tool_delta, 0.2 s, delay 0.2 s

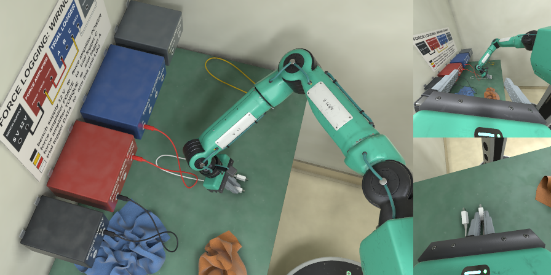R 87 1429 497, 56 80 -20, -34 0 -94, 9. L 0 920 -27, 9 24 97, 93 33 -17, 110. Camera 2266, 0 90 43, 100 0 0

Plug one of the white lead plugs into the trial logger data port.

R557480448474500533491 L501501500500500500500
